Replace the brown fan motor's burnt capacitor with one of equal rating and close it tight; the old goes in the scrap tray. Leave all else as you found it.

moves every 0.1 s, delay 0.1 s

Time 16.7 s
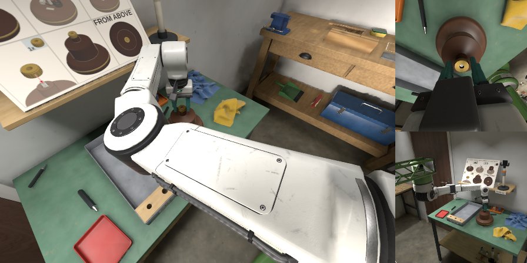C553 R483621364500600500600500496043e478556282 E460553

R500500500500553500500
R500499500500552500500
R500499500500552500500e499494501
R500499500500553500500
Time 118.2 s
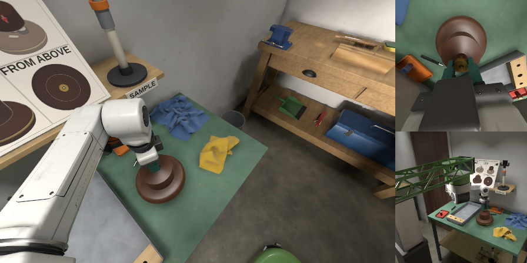C553 R464621301500600501539501408033e465548219 E460553

R500500500500510500500
hold
hold
R500500500500509500500
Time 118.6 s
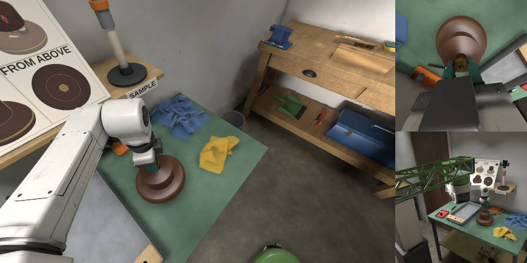C553 R464621301500600501518501402033e465547219 E460553

R500500500500519500500e499495501
R500500499500523500500
R500500499500522500500
R500500499500514500500
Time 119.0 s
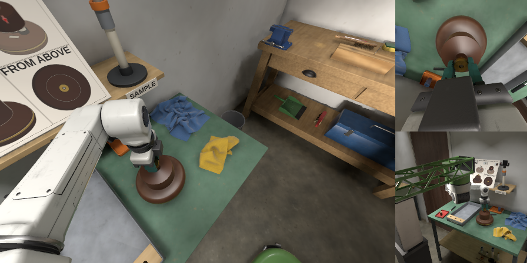C553 R464621301500600501497501400033e465546219 E460553

hold
hold
R500500499500509500500
R500500499500519500500
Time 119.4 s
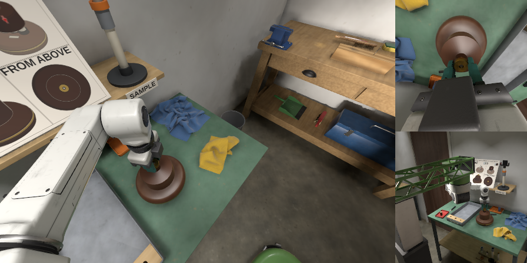C553 R464621301500600501484501401033e465546219 E460553

R500500499500523500500
R500500499500522501500e499494501
R500500499500514501500
hold
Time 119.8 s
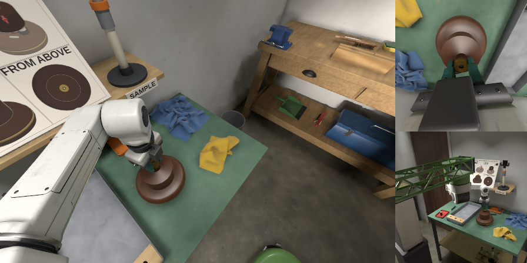C553 R464621301500600501460501408033e465544220 E460553

hold
R500500499499498500514
R500500499499494500510
R500500499500479500500
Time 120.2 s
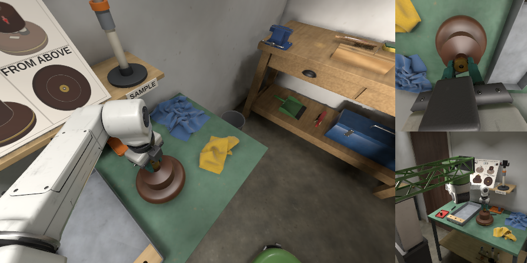C553 R464622301500600501453500412033e465544220 E460553

R500500499500464500500
R500499500500457500500e501505500
R501499500500456500500
R501499500500456500500
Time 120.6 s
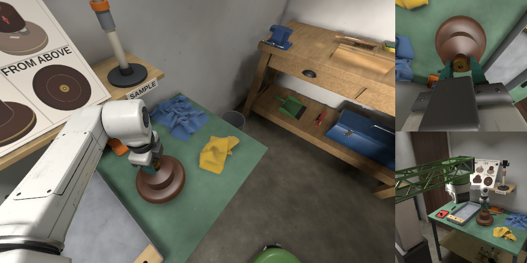C553 R464622301500600501495501400043e465546219 E460553

R500500500500459500472e501506500
R500500500500475500500
R500500500500495500500
R500500500500518500500
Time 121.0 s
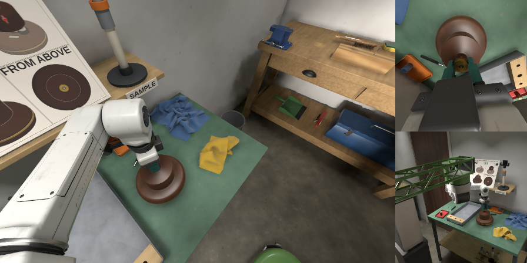C553 R464621301500600501546501411033e466548219 E460553

R500500500500532500500
R500500500500524500500
R500500500500510500500
hold
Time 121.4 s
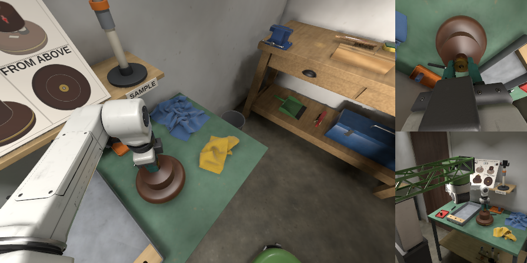C553 R464621301500600501518501402032e465547219 E460553

hold
R500499500500498500514
R500499499500493500511
R500499500500476500500e500500501
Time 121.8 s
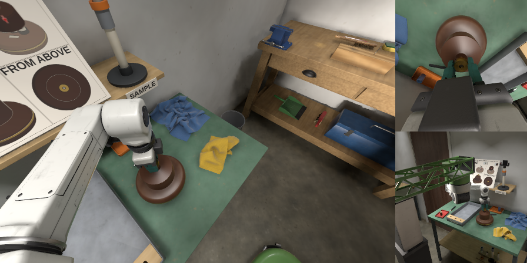C553 R464621301500600501517501401032e465547219 E460553

R500499500500458500500
R500499500500449500500
R500499500500447499500
R500499500500446499500e502508500
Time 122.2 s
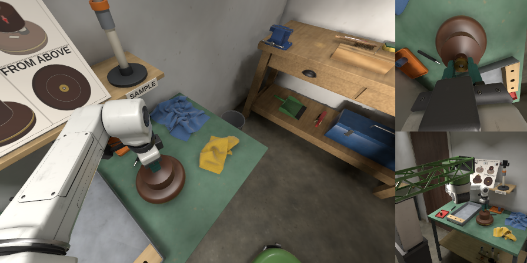C553 R464621301499600501563501422032e466549219 E460553

R501500500500446500500
R501500500500446500500
R500500500500447500500
R500499500500447500500e504512499
